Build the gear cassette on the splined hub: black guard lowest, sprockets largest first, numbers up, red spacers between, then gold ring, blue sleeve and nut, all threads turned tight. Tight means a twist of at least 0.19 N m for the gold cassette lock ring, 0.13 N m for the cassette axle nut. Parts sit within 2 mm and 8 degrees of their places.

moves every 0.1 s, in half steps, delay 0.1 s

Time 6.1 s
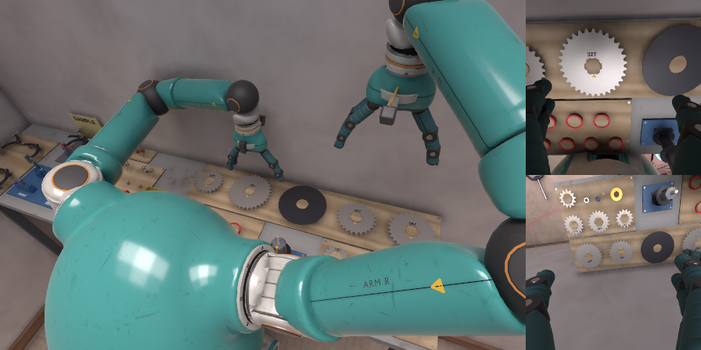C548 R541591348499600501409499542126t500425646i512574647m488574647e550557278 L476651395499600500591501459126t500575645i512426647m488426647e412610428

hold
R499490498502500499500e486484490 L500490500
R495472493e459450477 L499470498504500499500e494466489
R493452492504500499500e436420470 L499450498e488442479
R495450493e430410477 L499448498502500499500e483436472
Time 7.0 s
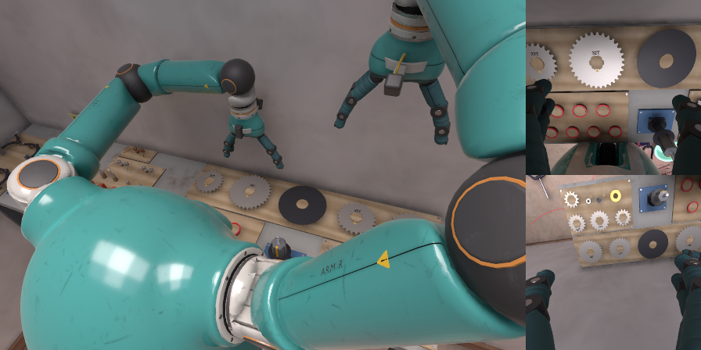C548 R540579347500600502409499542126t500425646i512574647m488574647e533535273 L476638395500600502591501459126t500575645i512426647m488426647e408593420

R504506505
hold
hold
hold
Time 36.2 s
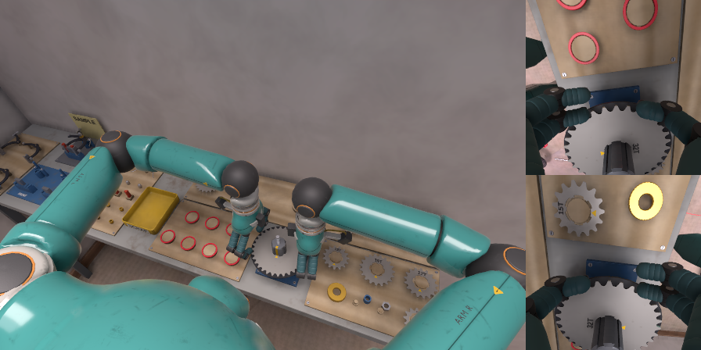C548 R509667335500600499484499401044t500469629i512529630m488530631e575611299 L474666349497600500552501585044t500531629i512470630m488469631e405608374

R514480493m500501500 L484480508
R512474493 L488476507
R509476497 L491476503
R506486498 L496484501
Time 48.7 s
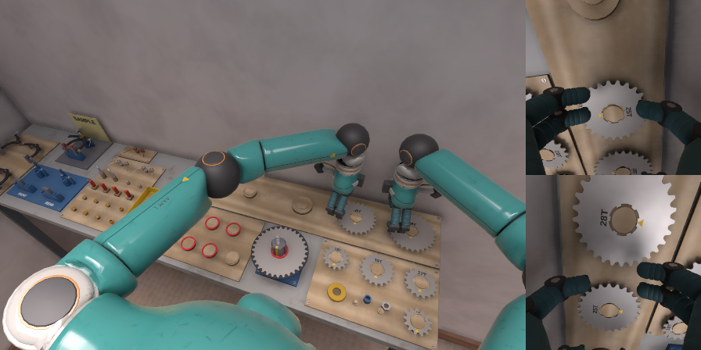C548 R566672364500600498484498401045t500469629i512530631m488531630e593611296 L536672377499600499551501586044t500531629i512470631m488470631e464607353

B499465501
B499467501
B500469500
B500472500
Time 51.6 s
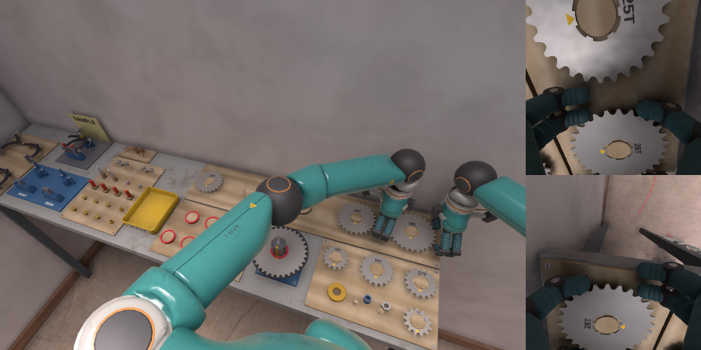C548 R592683353501600497485497401045t500469629i512530631m488531630e619616286 L562683366499600499551502586044t500531629i512470631m488470631e494613339

R492498503 L508500499
R491500503m500499500 L509500497
R491500503 L509500495t500501500
R490502502 L509502495500500500500
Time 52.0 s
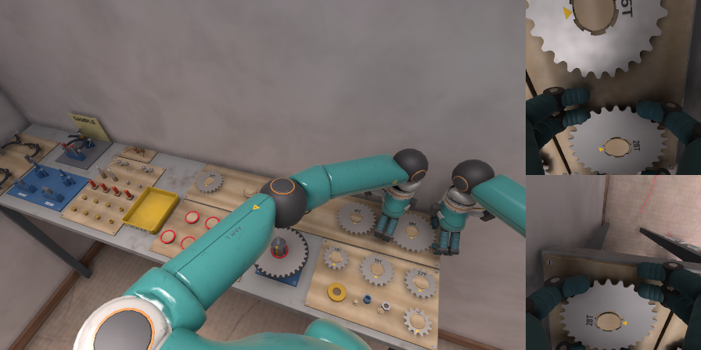C548 R591683354501600497485498401045t500468629i512530631m488532630e618616286 L563682366499600499551502586045t500531629i512470631m488468631e496613338

R490502502 L509500495m500502499
R490496502 L507494495m500503499
R490484502 L505484496t500500501
R488462502 L503464497
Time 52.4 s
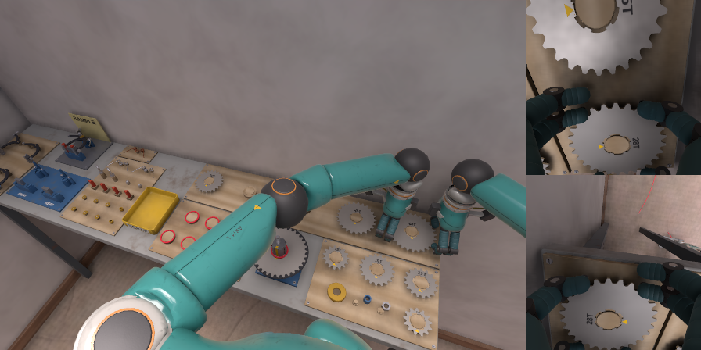C548 R591682354501600497485497401046t500468629i512530631m488531631e618616287 L563682366498600499551502586046t500532629i512470631m488467631e496613338

R483444500501500502500m500498500 L498444494m500504500
R473432495 L488432491m500505499
R462424495 L477424489
R449420493 L465418487
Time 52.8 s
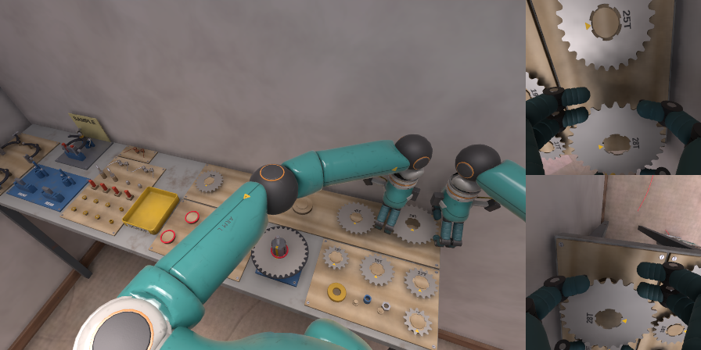C548 R588670353501600497484497401046t500468630i512530631m488531631e619611287 L560669365498600499551501586046t500532630i512470631m488468631e492607342

R439420490m500497500 L454418485t500501500m500503499
R427424486e482462521 L444426482t500498499i500503499m500504499
R417434483e477464525 L436434481t500494498i500505498m500506498
R408450482499498503500t500501500m500497499 L426450478t500491497i500506498m500509497
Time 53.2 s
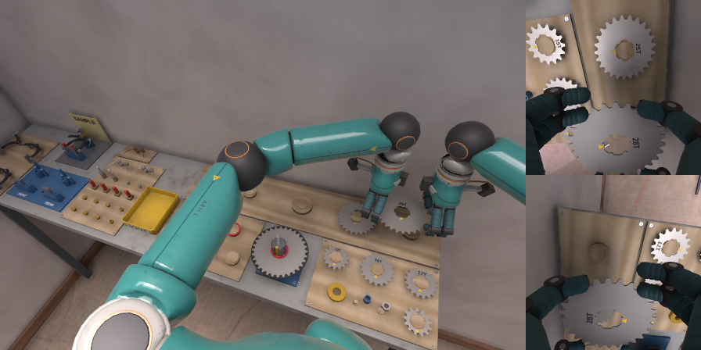C548 R576653351502600497484498401046t500468630i512530631m488531631e617604290 L548653363499600500551501586045t500532630i512471630m488467631e478599349

R401468481i500498499m500499499 L419466476t500494498i500502499m500508498
R397482480t500506498i500496498m500495498 L415480478497502499500t500497498i500499500m500507498
R392492480499500503500 L411492477t500498499i500497501m500507499
R392498478t500504499i500498500m500495498 L407496474t500499499m500506498
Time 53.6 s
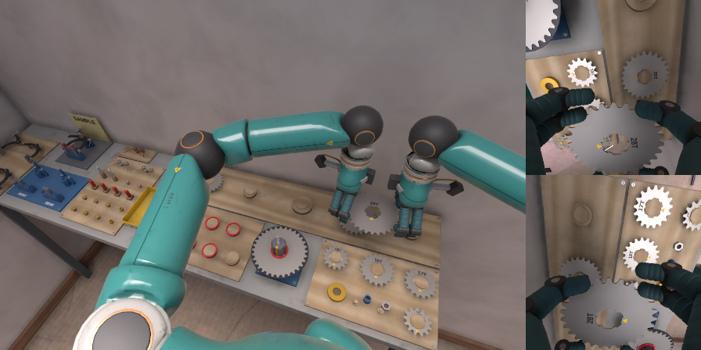C548 R557648347502600497484498401044t500469629i512528630m488532631e611600296 L529647359499600499552501586043t500530629i512474629m488466631e459595354

R389498477t500502499i500501500m500495498 L407498474i500498501m500506499
R392498478t500501500i500502501m500496499 L410498475500500500500t500500499i500498501m500505499
R392500478499500503500 L411498477
R396498478m500497499 L415498478t500501500
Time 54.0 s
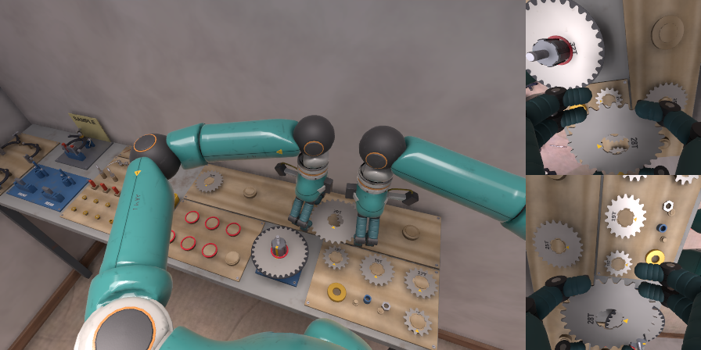C548 R536648342502600497483498401044t500469629i512528630m488532631e599601304 L508647354498600499552501585044t500530629i512471630m488466631e437595355

R403498480t500501500i500501500 L422498478i500499500
R410498482e437492525 L429498479499502498500m500504499
R417498483t500500501e440490522 L436500483
R429500486t500499500 L448500485
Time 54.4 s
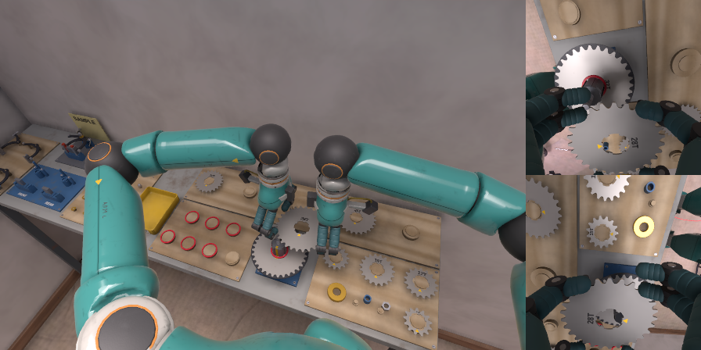C548 R518647339502600497482498402044t500469629i512529630m488532632e586600310 L489647350499600499553501585045t500530629i512470631m488466631e418594350

R438502487499498503500i500501500 L457500486500500500500
R450504491m500498499 L468504488
R461508493 L480510492
R473518497 L493518494
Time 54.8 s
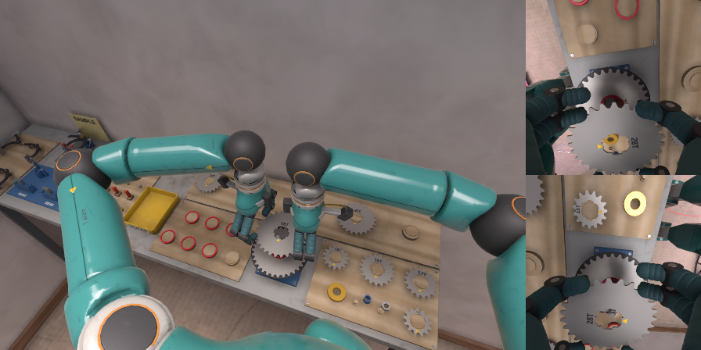C548 R507648336502600497482498402045t500468629i512530630m488532631e577600313 L479648348498600499553502585045t500530629i512470631m488466631e407593344

R482524498 L503524497
R487528498 L508528497
R489526500 L508526497
R489520500 L509520497
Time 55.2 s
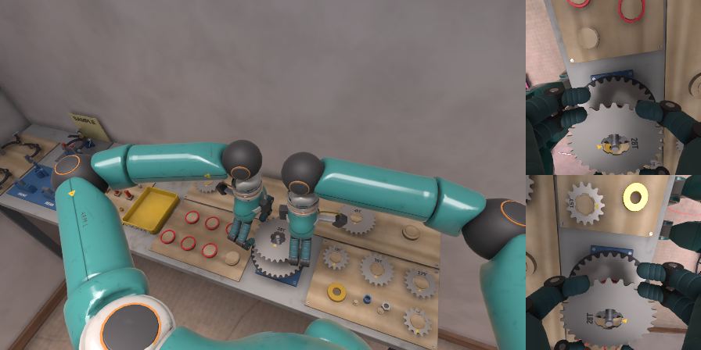C548 R506654336502600497482497402045t500468629i512530630m488532631e575603313 L478653348498600499553502585045t500530629i512470631m488466631e405595343

R489514500 L509514497
hold
hold
hold
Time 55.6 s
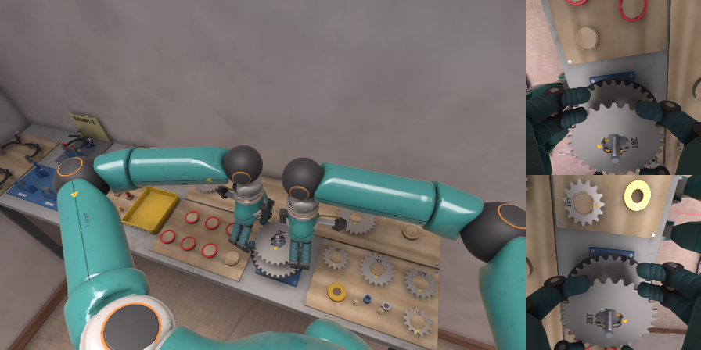C548 R506657336502600497482497402045t500468629i512530630m488532631e575605313 L478656348498600499553502585045t500530629i512470631m488466631e404596343

R491502499 L509502497
R491506499501498504500 L511504496502500499500
R491506499 L511504496
R491504499 L511504496
R489504500 L509504497
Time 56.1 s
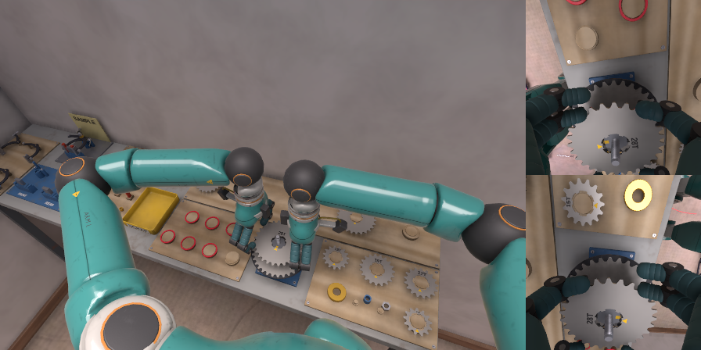C548 R506658336501600498482498402045t500468629i512530630m488532631e576606313 L478657348497600500553502585045t500530629i512470631m488466631e405597344

R489506500 L508504497
R489506500 L509506497
R489506500 L509508497500500500500
R491512499 L509512497
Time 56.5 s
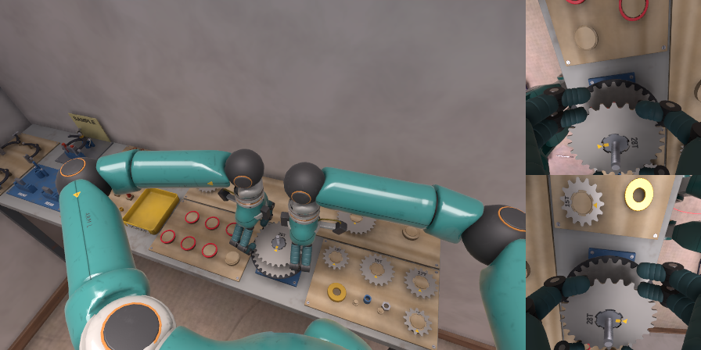C548 R506659336501600498482498402045t500468629i512530630m488532631e576606313 L478658348497600500553502585045t500530629i512470631m488466631e405598344

R491516499 L509516497
R491520499 L509520497
R491522499 L509524497
R491520499 L509520497
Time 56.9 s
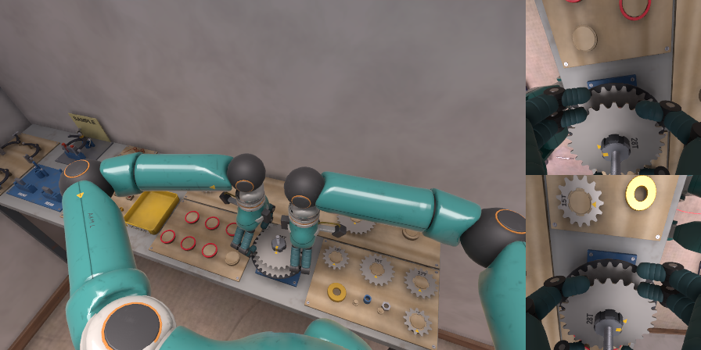C548 R506662336501600498482498402045t500468629i512530630m488532631e576608312 L478661348497600500553502585045t500530629i512470631m488466631e405599344

R491516499 L509516497
R492510501 L509510497
L509506497
R497500497 L504502499
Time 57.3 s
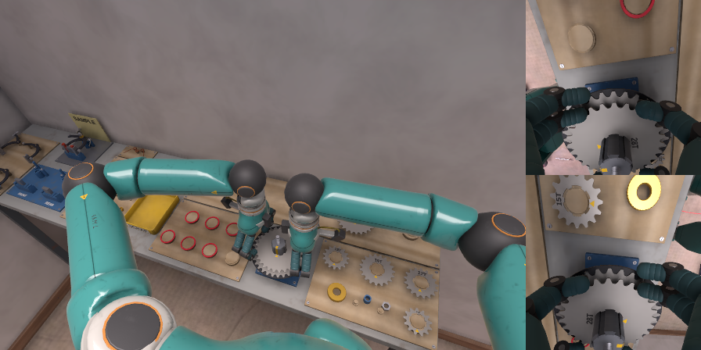C548 R506666336501600498482498402045t500468629i512530630m488532631e576611312 L478665348497600500552502585045t500531629i512470631m488466631e405601344

R504500494 L499498503
R510498492 L491496505
R514494493t500501500 L488494507
R516488492 L486488507i500499500
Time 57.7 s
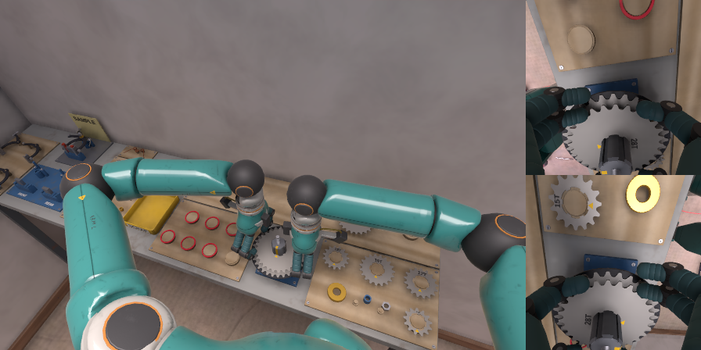C548 R507666335500600498483498401045t500468629i512530630m488531631e578611312 L477665348497600500553502585045t500531629i512470631m488468631e404601343

R517482494 L484482508
R513476495 L487476505
R509474495 L491476503
R505484496 L494484502
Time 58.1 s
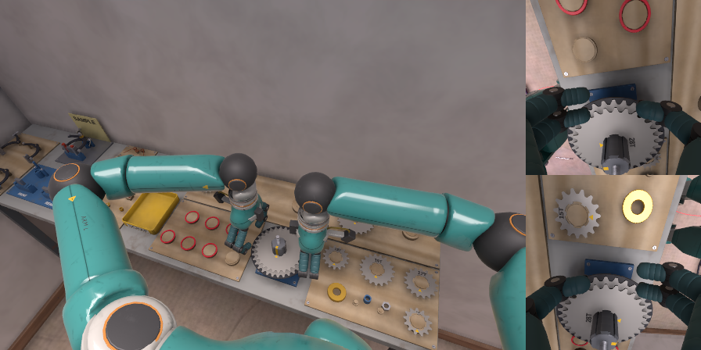C548 R510662333500600498483498401045t500469629i512530630m488530631e581609311 L474661350498600500553502585044t500531629i512470631m488470630e401598341

hold
hold
hold
R518498498t500502500i500499500m500499500 L484500510500496500500
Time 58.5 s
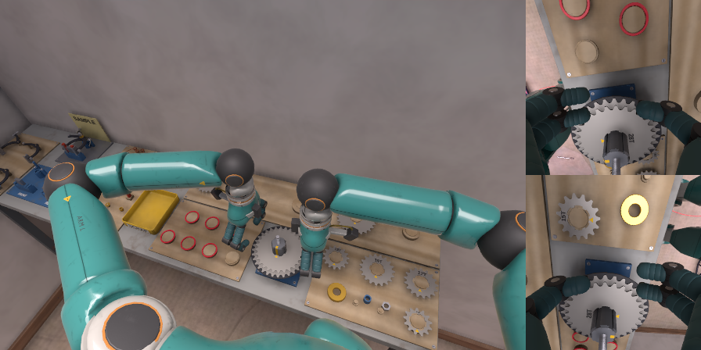C548 R511660333500600498483498401045t500469629i512530630m488530631e582608311 L473659350498600500553502585044t500531629i512470631m488470630e401597341

R541498496t500506499i500497500m500496499 L465500521499492498500
R563504509t500503499i500499500m500498499 L454512536499486498500
R575510526500498500500t500505499i500496499m500496499 L448526551501482497500
R577518546502498499500t500498501i500500501m500500501 L453540558501482497500
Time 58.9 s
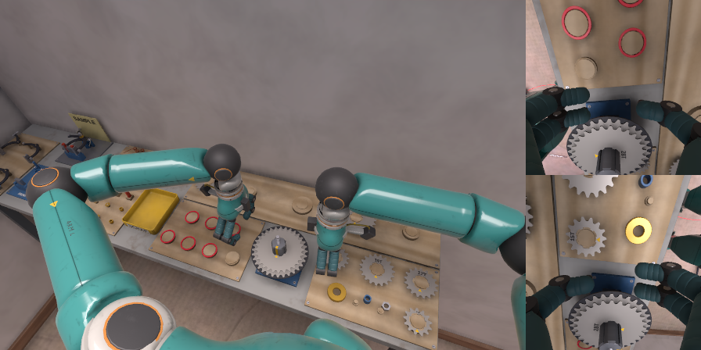C548 R521661334500600498483498401038t500473629i512528630m488528630e589608308 L465661356499600499546501589044t500531629i512470631m488470630e396596337

R573522560t500498501i500500501 L464546554500484500500
R571524566 L475542541500488500500
R569522566502498499500e519498489 L485528529502492499500
R568522564e514498493 L493512515
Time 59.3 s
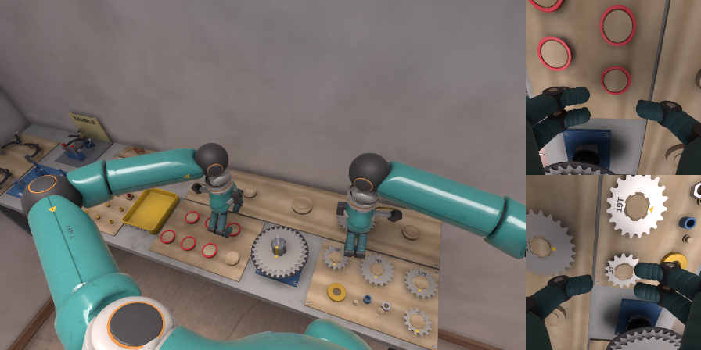C548 R537665347500600498484498401039t500471629i512528631m488528631e597610304 L458670367500600499536501593044t500531629i512470631m488470630e393599335

R569522566e509502495 L497504503500498500500
R566524563e501506497
R560518559502498499500e497502499
R546516543
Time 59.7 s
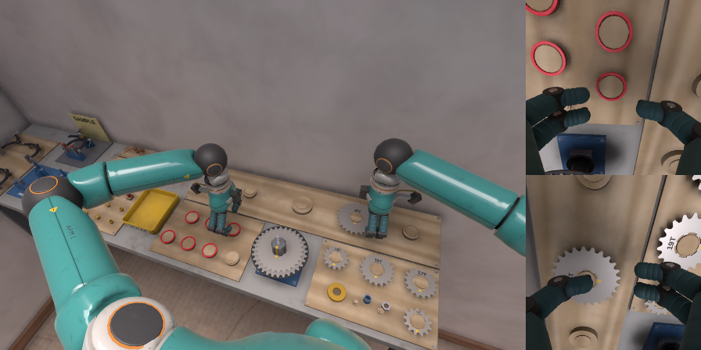C548 R552670361500600498485498401040t500471629i512528631m488528631e599610303 L457671368500600499534501594044t500531629i512470631m488470630e393599334

R531512527502500499500
R516504515
hold
hold
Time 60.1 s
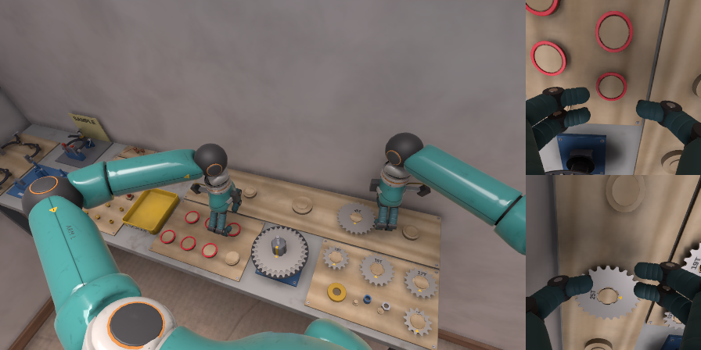C548 R558672366500600498486498401040t500471629i512528631m488528631e598610304 L457671368500600499534501594044t500531629i512470631m488470630e393599334

hold
L502516499
L502532499
L499540498498500501500
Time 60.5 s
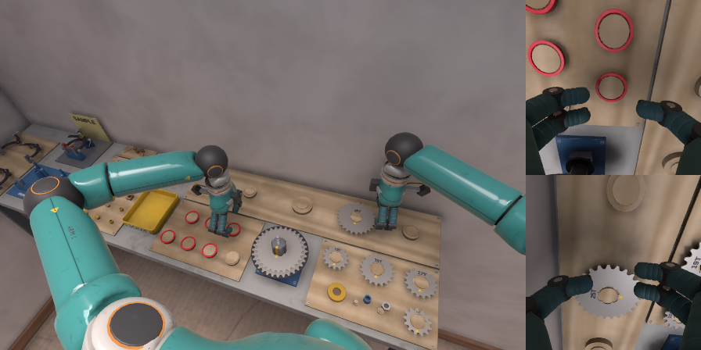C548 R557672366500600499486499401040t500471629i512528631m488528631e598610304 L458673368500600499534501594044t500531629i512470631m488470630e393600335

L499536498e506510504
L502532499
L500524500
L499516498
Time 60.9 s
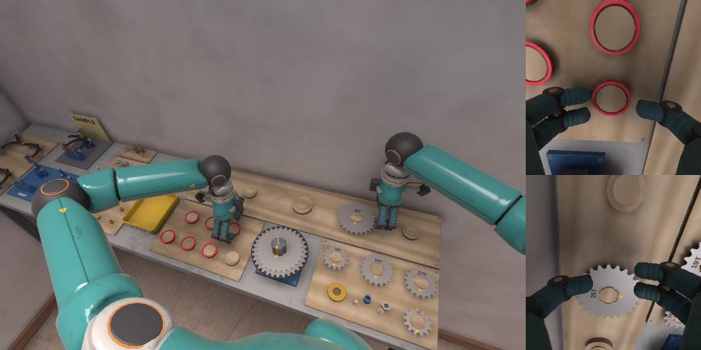C548 R557672366500600499486499401040t500471629i512528631m488528631e598610304 L458681367499600498534502594044t500531629i512470631m488470630e394603336

L500504500
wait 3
Lt500495500i500504500m500504500
Lt500488500i500512500m500512500
L501500502t500491500i500509500m500509500
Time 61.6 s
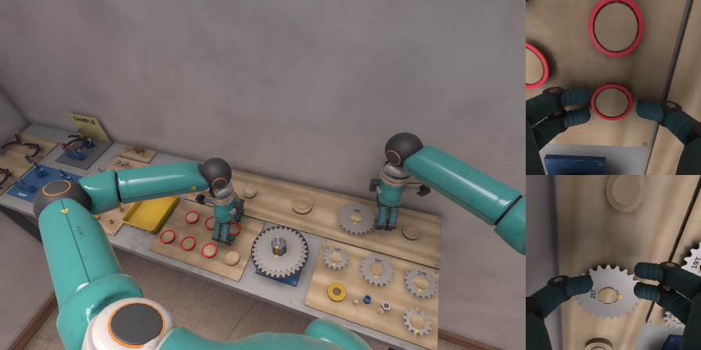C548 R557672366500600499486499401040t500471629i512528631m488528631e598610304 L458682367500600498534502594043t500530629i512470631m488470630e394604336

Lt500500499i500500499m500500499
Lt500498497i500502497m500501497
Lm500501498
R500500500 Lt500496499i500503499m500503499
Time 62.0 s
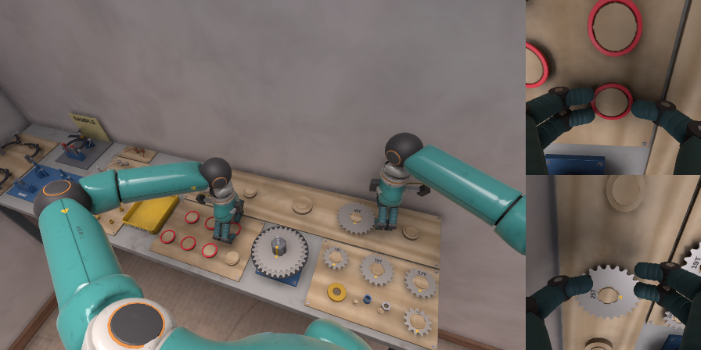C548 R557672366500600499486499401040t500471629i512528631m488528631e598610304 L458682367500600498534502594035t500526629i512474630m488474630e394604336

hold
L498498501
L498494501
L500488500
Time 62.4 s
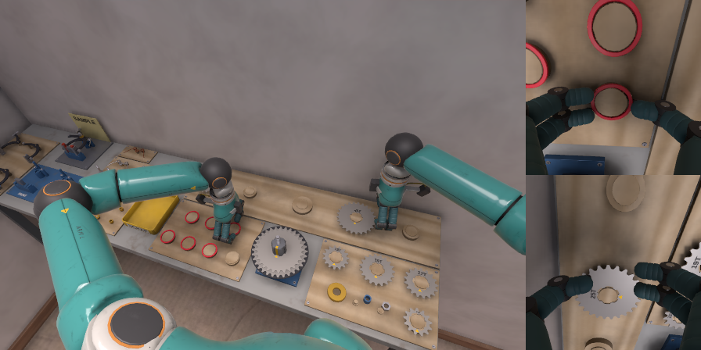C548 R557672366500600499486499401040t500471629i512528631m488528631e598610304 L458682368500600498534502594035t500526629i512474630m488474630e394604336

L500478500
L504468499
L514446491
L525428480
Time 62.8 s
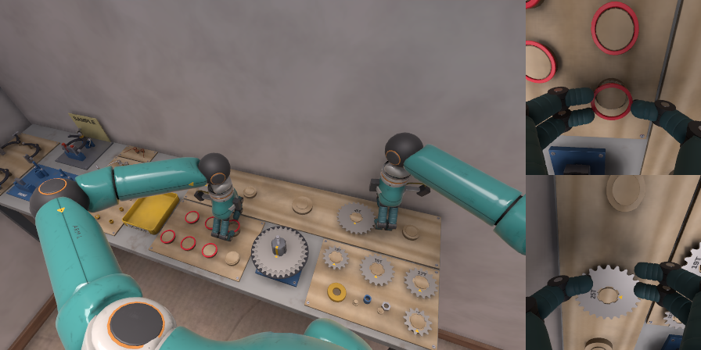C548 R557672366500600499486499401040t500471629i512528631m488528631e598610304 L458677367500600499534502594035t500526629i512474630m488474630e394602335

L540420468
L550418462
L553418459
L553420459
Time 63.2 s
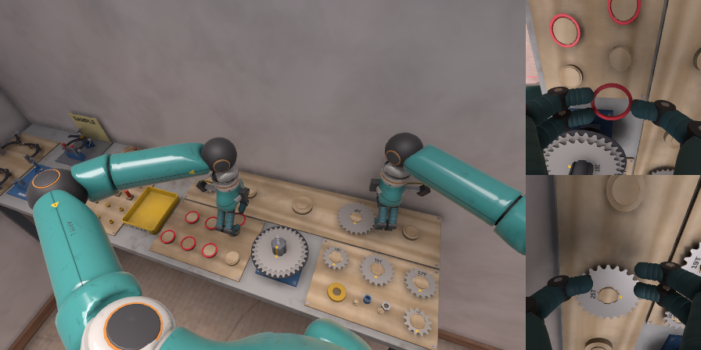C548 R557672366500600499486499401040t500471629i512528631m488528631e598610304 L466660361500600499534501594035t500526629i512474630m488474630e396596337

L558426455
L563438451e552478532
L572464446e562486537
L575494443
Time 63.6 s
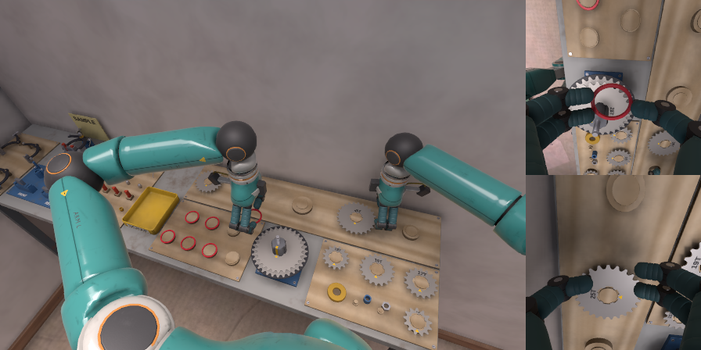C548 R557672366500600499486499401040t500471629i512528631m488528631e598610304 L479644351499600499534501594035t500526629i512474630m488474630e405591343

L557530458
L530554476
L511550490
L501534497
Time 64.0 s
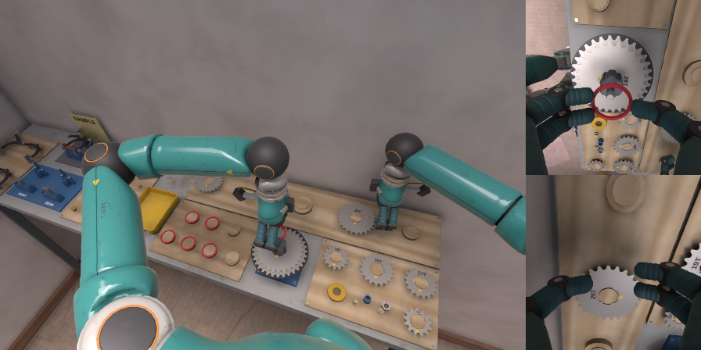C548 R558672366500600499486499401040t500471629i512528631m488528631e598610304 L491649342499600499534501594035t500526629i512474630m488474630e417595349

L500526500
L501522502
L500512500
hold
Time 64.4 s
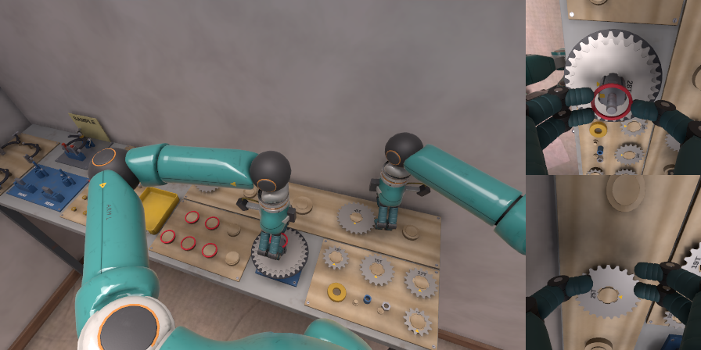C548 R557672366500600499486499401040t500471629i512528631m488528631e598610304 L491655342499600499534501594035t500526629i512474630m488474630e417598350

hold
L498504501
L496506501
L498506501
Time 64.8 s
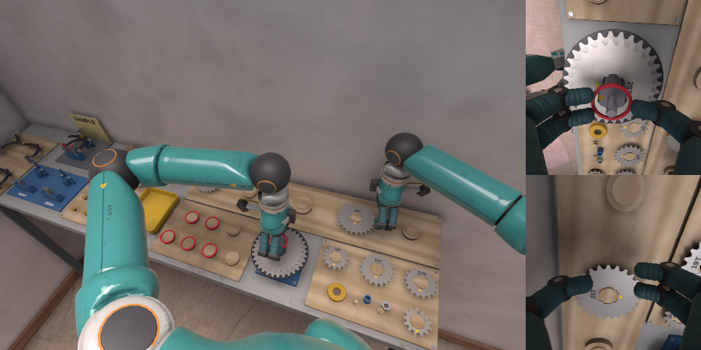C548 R557672366500600499486499401040t500471629i512528631m488528631e598610304 L491656342499600499534501594035t500526629i512474630m488474630e417599350

L500506500
L500506500
L500506500
L500508500
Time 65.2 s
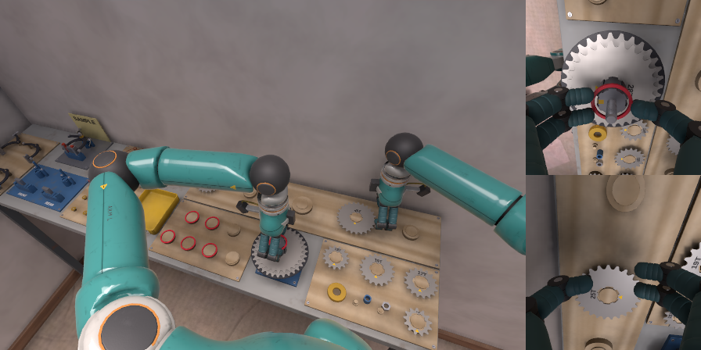C548 R557672366500600499486499401040t500471629i512528631m488528631e598610304 L491657342499600499534501594035t500526629i512474630m488474630e417600350

L500512500
L500520500
L500524500
L500524500
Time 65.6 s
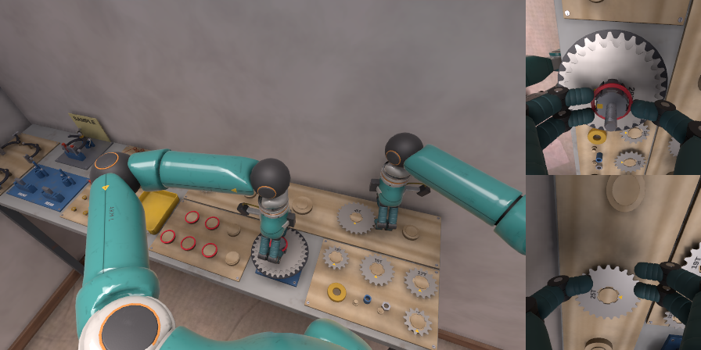C548 R557672366500600499486499401040t500471629i512528631m488528631e598610304 L491660342499600499534501594035t500526629i512474630m488474630e417601350

L500520500
L500514500
L500508500
hold
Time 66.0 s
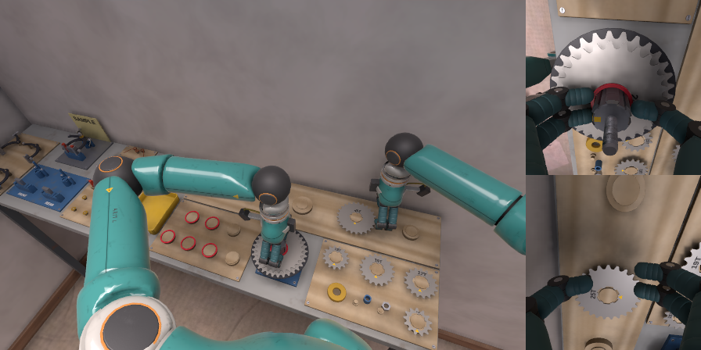C548 R557672366500600499486499401040t500471629i512528631m488528631e598610304 L491665342499600499534501594035t500526629i512474630m488474630e417604349

hold
hold
Lt500498499i500502500m500501500
Lt500500499i500501500m500501500
Lt500502500i500498500m500498500
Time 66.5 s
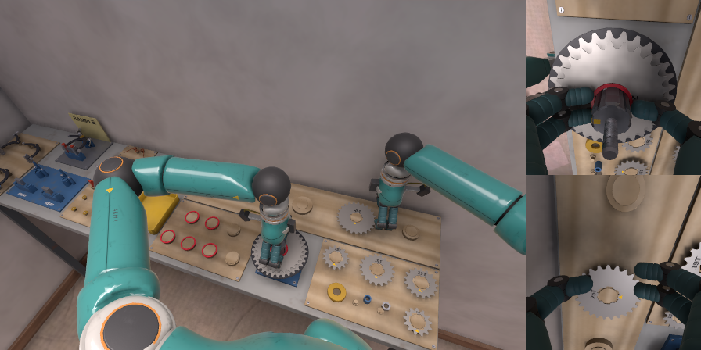C548 R557672366500600499486499401040t500471629i512528631m488528631e598610304 L491665342499600499534501594035t500526629i512474631m488474630e417604349

Lt500503500i500497500m500497500
Lt500505501i500496500m500496500
Lt500504500
hold
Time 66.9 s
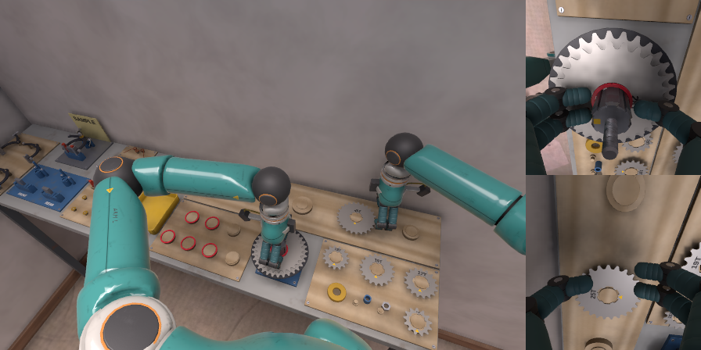C548 R557672366500600499486499401040t500471629i512528631m488528631e598610304 L491665342499600499534501594042t500530630i512471631m488471630e417604349

hold
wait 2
L500490500
L500470500
L501446502
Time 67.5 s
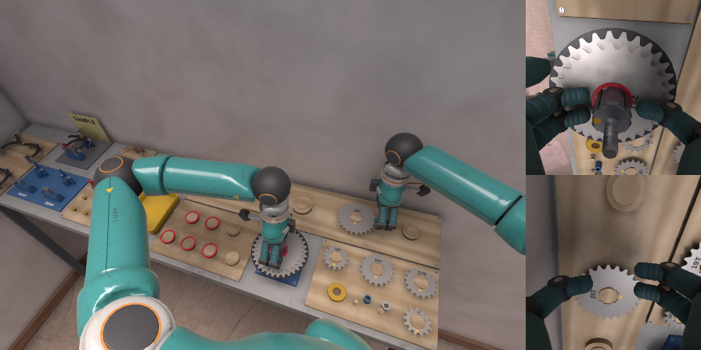C548 R557672366500600499486499401040t500471629i512528631m488528631e598610304 L491664342499600499534501594044t500531629i512470631m488470630e417604349

L500426500
L507416508500502500500
L523422523500506500500
L544448539500510500500e546474515
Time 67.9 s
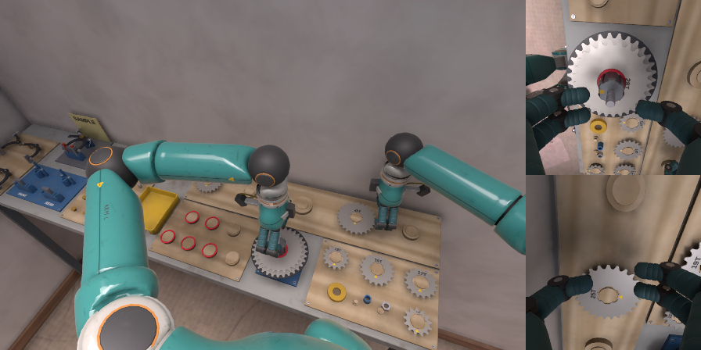C548 R557672366500600499486499401040t500471629i512528631m488528631e598610304 L491649343500600499535501594044t500531629i512470631m488470630e417596350

L562482554500512500500e560492518
L567516561500512500500
L565538561500512500500
L559554557500510500500
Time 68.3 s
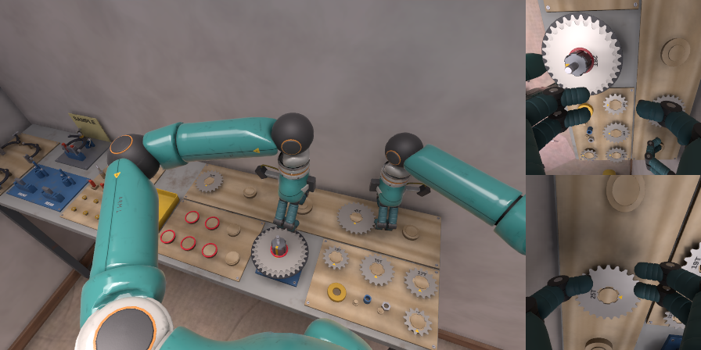C548 R557672366500600499486499401040t500471629i512528631m488528631e598610304 L503644354500600499543501590044t500531629i512470631m488470630e430594353

L556562554502506499500
L555564552502506499500
L557564551502506499500
L555562550502506499500
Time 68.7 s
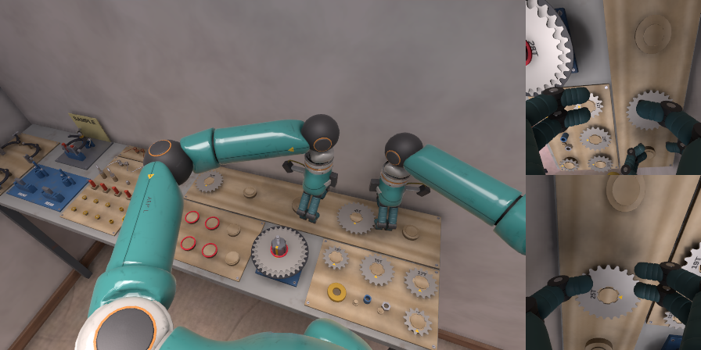C548 R557672366500600499486499401040t500471629i512528631m488528631e598610304 L516656366499600498548502588044t500531629i512470631m488470630e443601355

L552560549504506499500
L543552542504506499500
L530536529502504499500
L517522517
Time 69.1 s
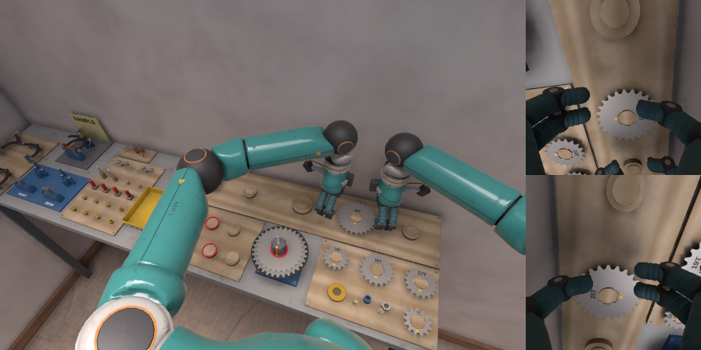C548 R557672366500600499486499401040t500471629i512528631m488528631e598610304 L528669376499600499552502585044t500531629i512470631m488470630e457607354

L507510506
hold
L500500500
hold
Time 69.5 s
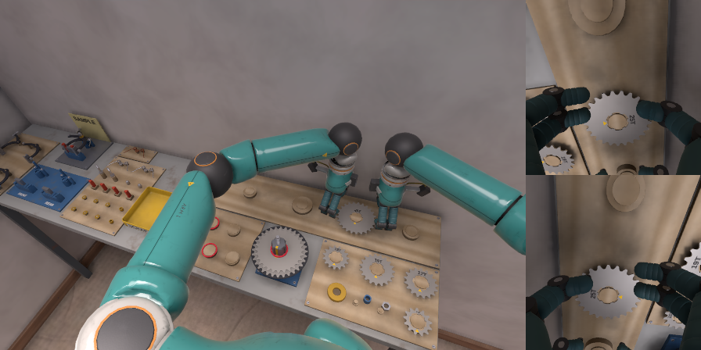C548 R557672366500600499486499401040t500471629i512528631m488528631e598610304 L530671378499600499553501585044t500531629i512470631m488470630e460609354

R500510500 L500508500t500497500i500501500m500501500
R501524502499498498500 L500524500t500495499i500503499m500503499
R503536501 L499536498498500501500t500497500i500501500m500501500
R503538501497500499500 L500538500t500497499i500502499m500502499
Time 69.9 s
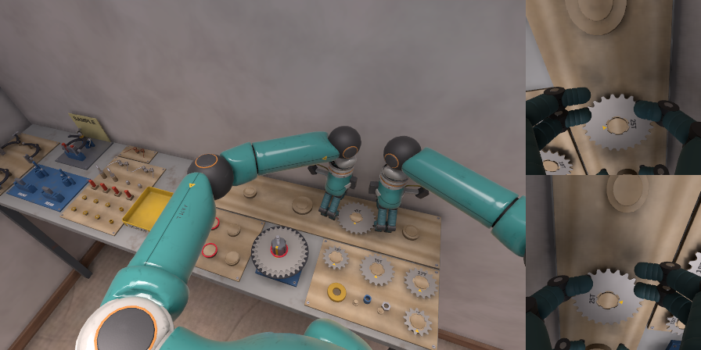C548 R558676366500600498486499401040t500471629i512528631m488528631e597611304 L530675378499600499553501585039t500528629i512471630m488471630e460610354

R503534501497500499500 L500534500t500502501i500501501m500501501
R500528500 L499530498
R500518500 L500520500t500502501m500500501
R500508500 L500508500
